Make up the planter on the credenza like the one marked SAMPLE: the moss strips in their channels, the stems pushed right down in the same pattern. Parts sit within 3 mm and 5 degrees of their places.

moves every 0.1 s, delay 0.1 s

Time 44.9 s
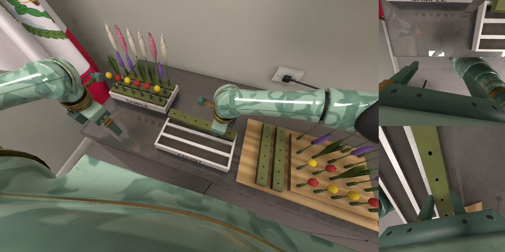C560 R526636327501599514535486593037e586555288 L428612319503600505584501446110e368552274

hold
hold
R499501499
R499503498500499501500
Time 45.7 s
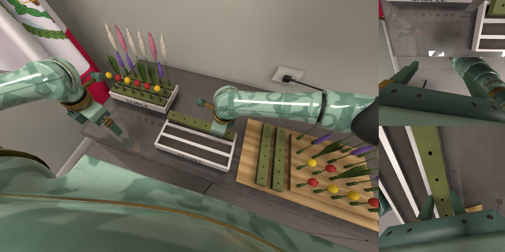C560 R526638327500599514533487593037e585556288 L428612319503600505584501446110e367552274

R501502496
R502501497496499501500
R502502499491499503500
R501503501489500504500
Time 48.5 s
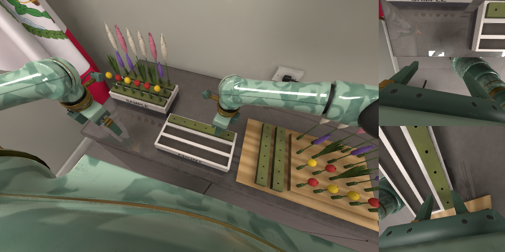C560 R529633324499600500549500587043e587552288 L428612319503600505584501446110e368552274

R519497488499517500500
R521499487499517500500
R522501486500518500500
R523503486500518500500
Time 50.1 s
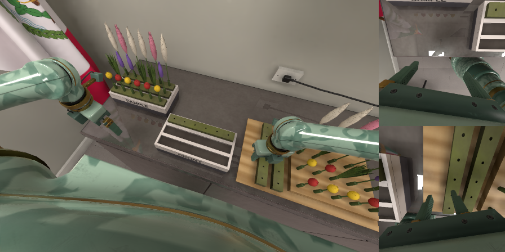C560 R568647298500600500600500497043e619554262 L428612319503600505584501446110e367552274

R511509492500516500500
R510507494500515500500
R507505495500512500500
hold
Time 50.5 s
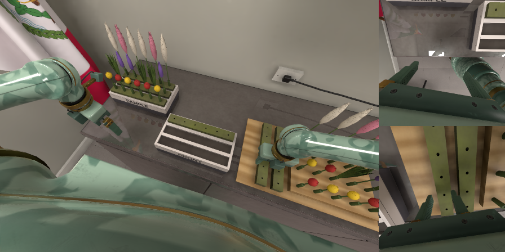C560 R573651295500600500596500471043e621556257 L428612319503600505584501446110e367552274

hold
hold
R500500500500500500506
R500502500
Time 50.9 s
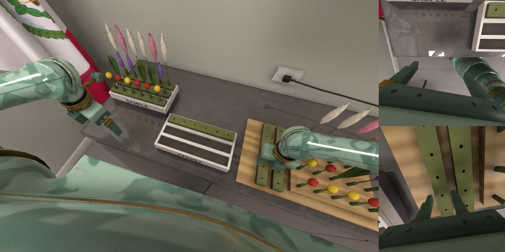C560 R574651294500600500594500466043e621556257 L428612319503600505584501446110e368552274

R500503500
R500504500
R500504500
R500504499
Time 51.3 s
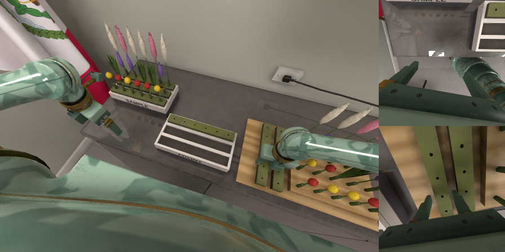C560 R574653294500600500594500466049e621557257 L428612319503600505584501446110e368552274

R500505500
R500505500
R499504500
R500504499e498500503
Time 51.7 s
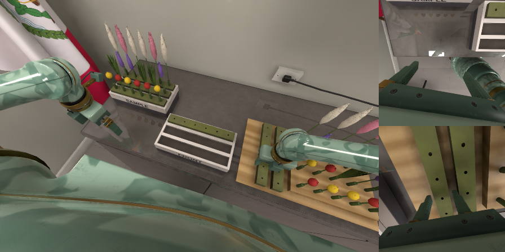C560 R574655294500600500594500466049e620558257 L428612319503600505584501446110e367552274

R500503499
R500501500
hold
hold
R500500500500500500480
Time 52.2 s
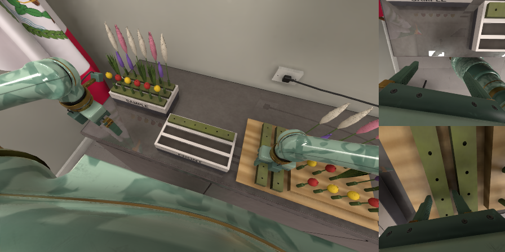C560 R574656294500600500594500466049e620558258 L428612319503600505584501446110e367552274

hold
hold
hold
R500499499
R500491500501500499500
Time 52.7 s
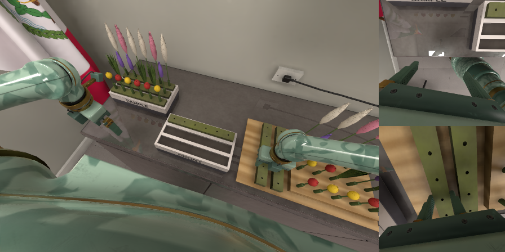C560 R574656294500600500594500466037e620558258 L428612319503600505584501446110e367552274

R500482500502499499500
R499474501502495499500
R496470502501491500500
R492473504501487499500
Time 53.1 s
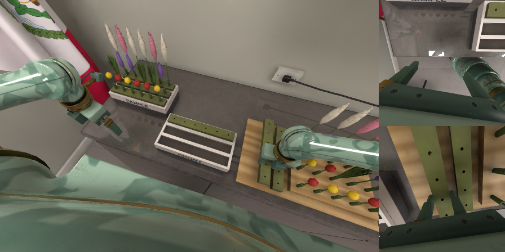C560 R574648295501600502596500471037e622555257 L428612319503600505584501446110e367552274

R489478506502484499500
R486482507502482499500
R485485507501482498500
R482487508501482498500
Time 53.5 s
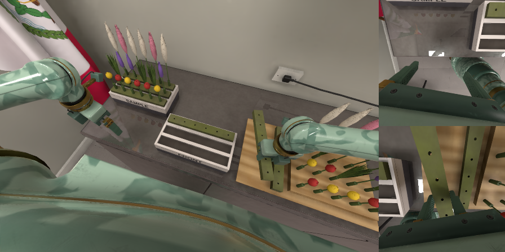C560 R568639298501600505600499496037e622550259 L428612319503600505584501446110e367552274

R479488510502483499500
R476490511502483499500
R474493511502482499500
R472495511502482499500
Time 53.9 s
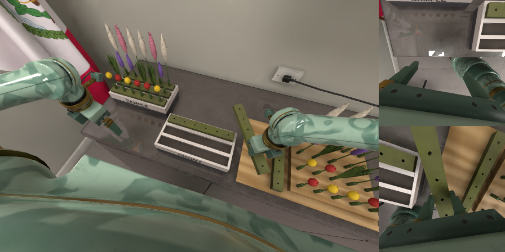C560 R559634302502600507597497523037e617548267 L428612319503600505584501446110e367552274

R471496511502483499500
R471497511502483499500
R472499510502482499500
R474501508502482498500
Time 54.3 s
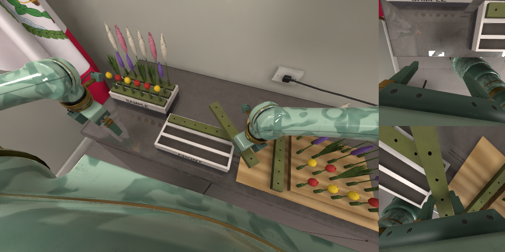C560 R546633307501599510587494548037e608548275 L428612319503600505584501446110e368552274

R476502507502482498500
R478502506502483499500
R479502506501483499500
R479502506501483498500
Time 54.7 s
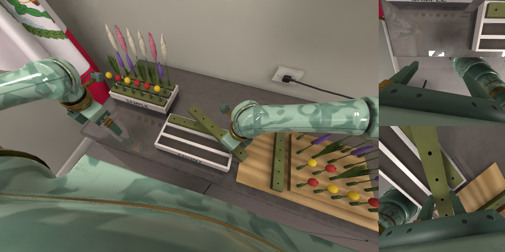C560 R536634310501599513571491570037e599550282 L428612319503600505584501446110e368552274

R480502506501483498500e481501511
R480503505501482498500e481501510
R481503505501482498500
R483502504501484498500
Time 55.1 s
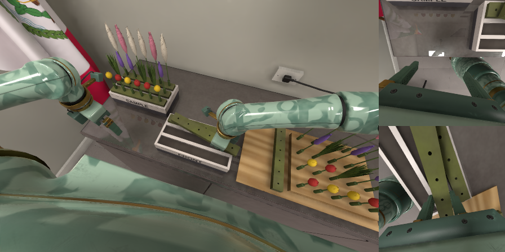C560 R527636312501599513548488587037e591551286 L428612319503600505584501446110e368552274

R486502503501487498500
R492501502501492499500
hold
hold
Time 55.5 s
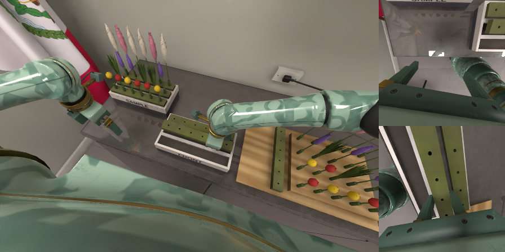C560 R522636314501599515533486593037e585552289 L428612319503600505584501446110e368552274

hold
hold
R500502500
R500504500
R500505499
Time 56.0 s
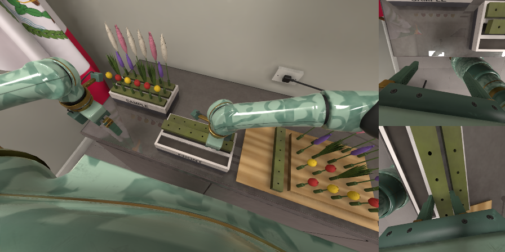C560 R522637314501599515533486593037e585552288 L428612319503600505584501446110e368552274

R500505499
R500503499
R501501497
R502501497497500501500
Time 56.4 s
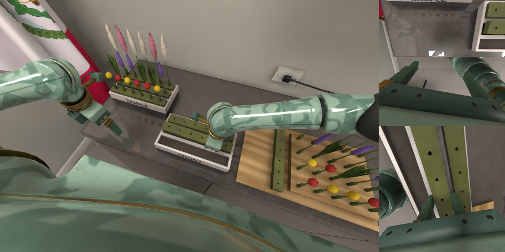C560 R522639314501599515533486593037e585554288 L428612319503600505584501446110e368552274

R502502499492500503500
R501503501489500504500
R501504500491500502500
R500504500496500499500
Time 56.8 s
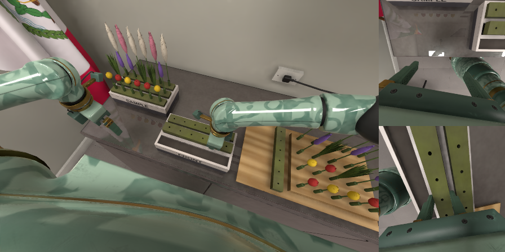C560 R522640313497600504534497594037e586555288 L428612319503600505584501446110e368552273

R500504500499500498500
R500505500499500498500
R500504500
hold
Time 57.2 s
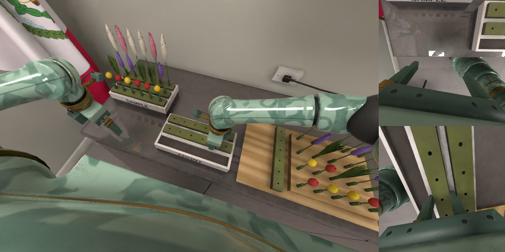C560 R522642314499600499533501594037e583556288 L428612319503600505584501446110e368552274

R500501500
hold
hold
R500499500
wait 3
R500500499500500500510
R500500500500500500506
hold
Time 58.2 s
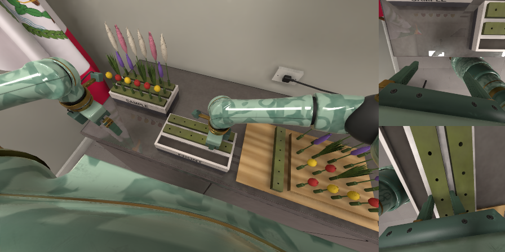C560 R522642314500600499533501594037e583556288 L428612319503600505584501446110e368552274

hold
hold
hold
R500497499
R500490499
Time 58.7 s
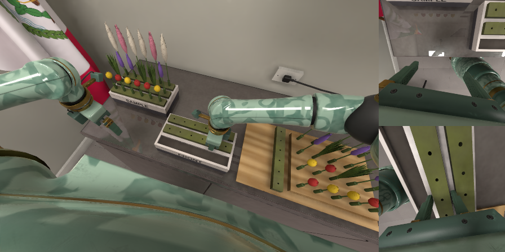C560 R522642314500600499533501594043e583556288 L428612319503600505584501446110e368552274

R501483499500502500500
R504480499500507500500
R508482498500512500500
R513487497500516500500
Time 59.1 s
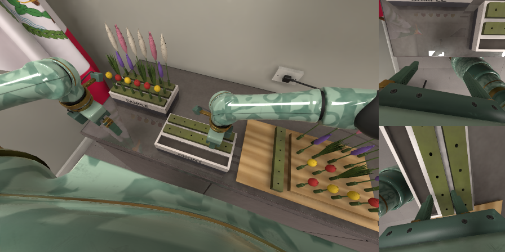C560 R523636313500600499538501592043e585552289 L428612319503600505584501446110e368552274

R519493495500517500500
R527498493500517500500
R534501491500518500500
R538505488500518500500
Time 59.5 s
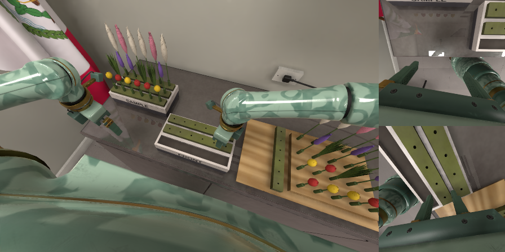C560 R531633311500600500560500580043e593548286 L428612319503600505584500446110e368552273

R541509485500517500500
R540511484500517500500
R537512485500518500500
R534512486500518500500
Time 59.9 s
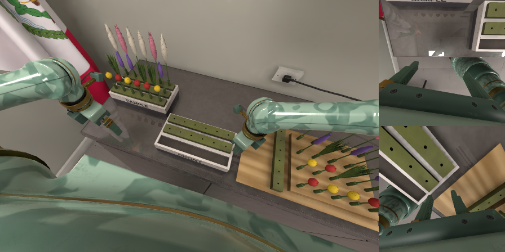C560 R549636306499600500579500561043e607548277 L428612319503600505584500446110e367552274

R532512487500518499500
R529512487499517499500
R527511488500517500500
R525510490500517500500
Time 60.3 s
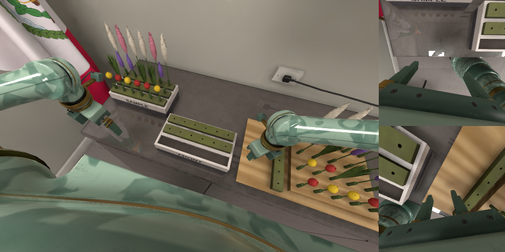C560 R563642300500600500593500537043e616550267 L428612319503600505584500446110e367552274

R523509490500517500500
R522509491500518500500
R521508492500518500500
R519507492500517500500
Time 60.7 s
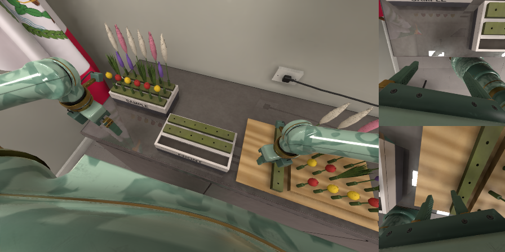C560 R573646296500600500599500511043e622551258 L428612319503600505584501446110e367552274

R519507492500518500500
R518507493500518500500
R517507494500517500500
R515506495500515500500
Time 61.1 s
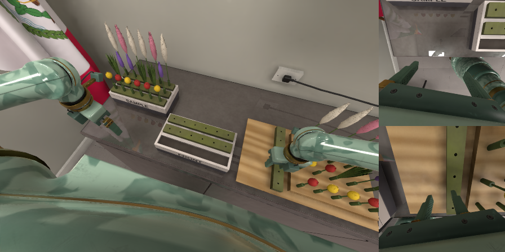C560 R582649292500600500599500483043e625552252 L428612319503600505584501446110e367552274

R512504496500511500500
R506502498500506500500
hold
hold
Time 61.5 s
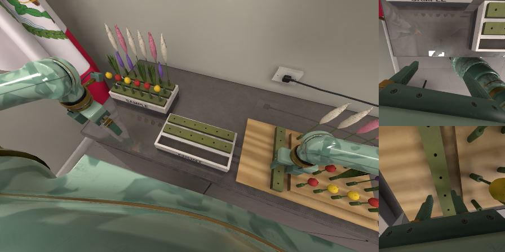C560 R587651291500600500594500466043e627553248 L428612319503600505584501446110e367552274

hold
hold
R500500499501500500520
R499501498
R499503498500499499500
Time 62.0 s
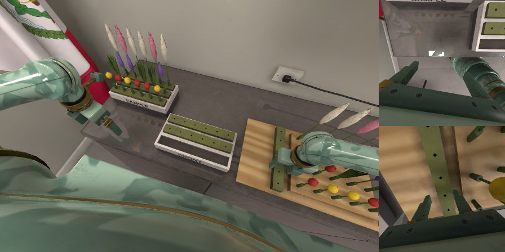C560 R587651290500600500594500466064e627553248 L428612319503600505584501446110e367552274

R499504499
R500505500500500500500
R500505500
R500504500
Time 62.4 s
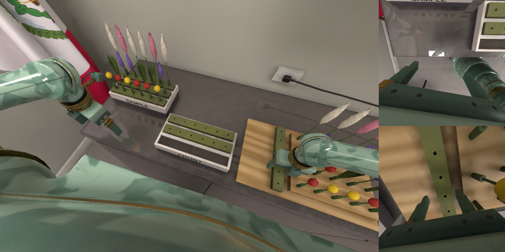C560 R586654290500600500594500467063e626554248 L428612319503600505584501446110e368552274

R500504500
R500504500e498500504
R500504500
R500504500
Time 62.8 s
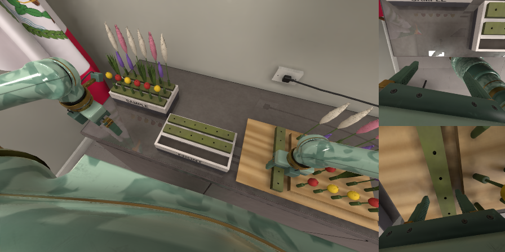C560 R586656290500600500594500467063e626555249 L428612319503600505584501446110e367552274

R500502499
hold
hold
R500500500500500500466
hold
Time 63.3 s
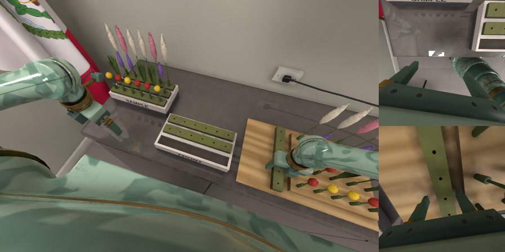C560 R586656290500600500594500467063e625555250 L428612319503600505584501446110e367552274

hold
hold
R500499500
R500493500
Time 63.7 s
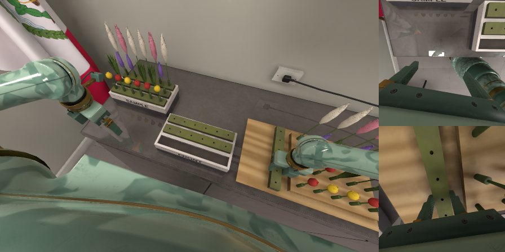C560 R586657290500600500594500467038e625555250 L428612319503600505584501446110e367552274

R500484500501500500500
R498475500502497499500
R496470500501492499500
R491471501501487499500
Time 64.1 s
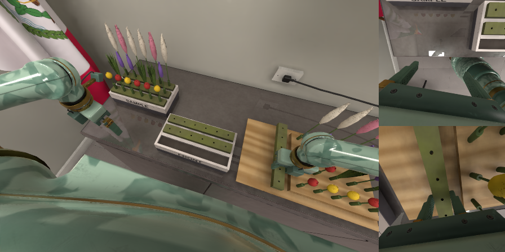C560 R586649290501600502595500470038e627552248 L428612319503600505584501446110e367552274

R486476502501484499500
R482482503502483499500
R478485503502482499500
R472487503502482499500
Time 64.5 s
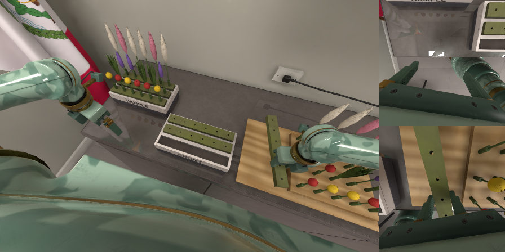C560 R579639291501600505600499494038e628547249 L428612319503600505584501446110e367552274

R466489504501482499500
R461491505502482499500e481498532
R457492506502482499500e477499535
R455493506502482499500
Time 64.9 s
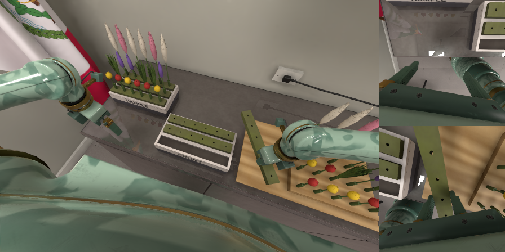C560 R564634293502600507597497522038e622546259 L428612319503600505584501446110e367552274

R455493506502483499500
R459495506502483499500
R464497506502482499500
R469499505502482499500
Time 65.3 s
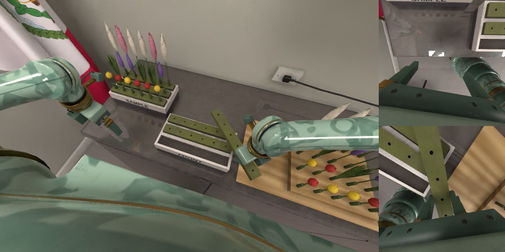C560 R543632296501599511586494551038e607547276 L428612319503600505584501446110e368552274

R473500505501483498500
R475501505501483498500
R475503504502482499500
R477504504502482499500
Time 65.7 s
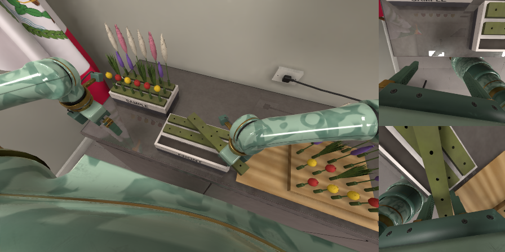C560 R533633298501599512571491569038e600548282 L428612319503600505584501446110e368552274

R478504504501482498500
R478504504501482498500
R478504504501483498500
R480504504501484498500
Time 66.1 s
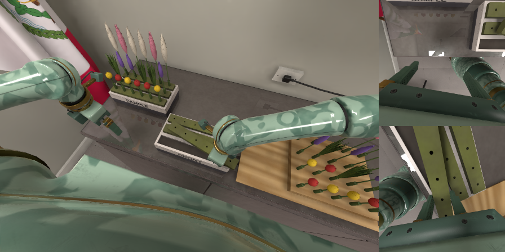C560 R523635300500599514549488586038e590550287 L428612319503600505584501446110e368552274

R484503503501486498500
R490502502501492499500
R496501501500497499500
hold
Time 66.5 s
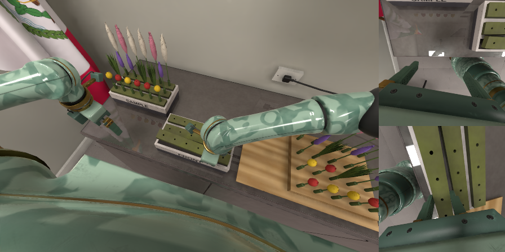C560 R517636301500599515534486593038e583552289 L428612319503600505584501446110e368552274

hold
R501499499
hold
R500500500501500501500
R500502500501498502500
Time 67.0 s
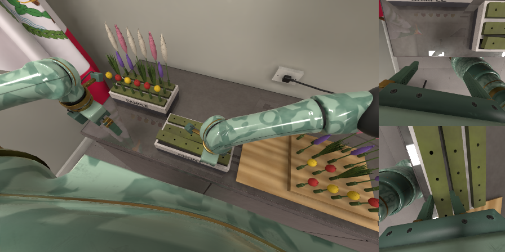C560 R517636301501599514533486593038e583552290 L428612319503600505584501446110e368552274

R501504499500497502500
R501505499
R500505500
R501503498
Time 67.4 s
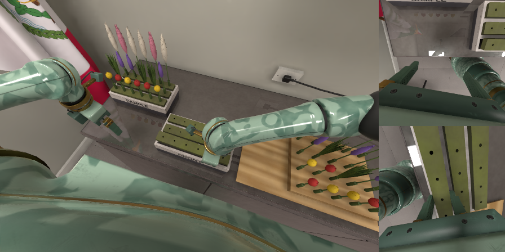C560 R517638301498599515531487594038e584554289 L428612319503600505584501446110e367552274

R502501496
R502502497496499502500
R501503500491499503500
R501503501489500504500
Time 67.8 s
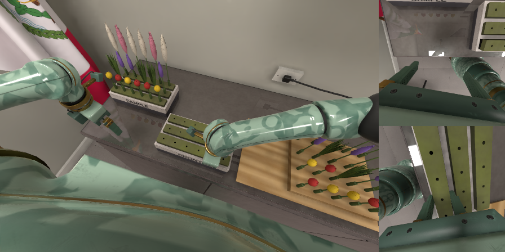C560 R518639301497599512531489595038e585554288 L428612319503600505584501446110e368552274

R500504500493500502500
R500504500497500498500
R500504500499500497500
R500504500499499498500
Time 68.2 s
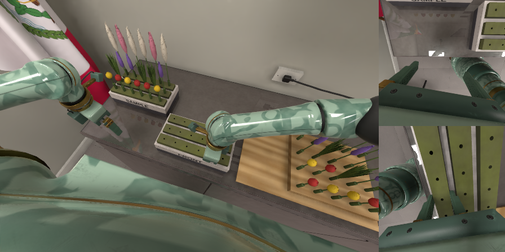C560 R518641301496600501531500595038e585555288 L428612319503600505584501446110e367552274

R500503500
hold
hold
R500499500500500500500
hold
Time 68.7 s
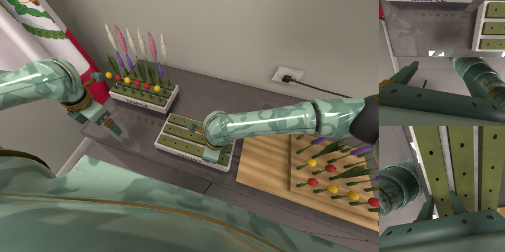C560 R518642301498600500531501595038e584556288 L428612319503600505584501446110e368552274

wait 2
R500500499500500500510
R500500499500500500506
R500500500
hold
